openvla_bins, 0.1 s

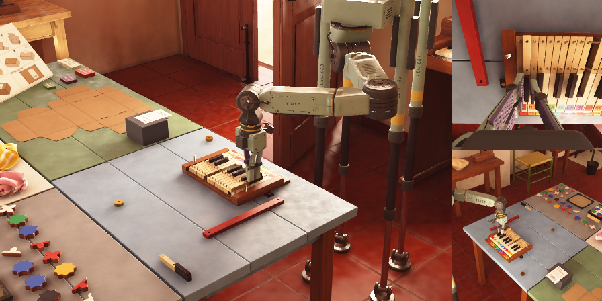R 78 70 1953, 3 90 44, -62 -33 71, 10. Base. Camera 999, -3 -89 -45

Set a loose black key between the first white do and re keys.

128 130 129 128 128 128 0 128 128 128
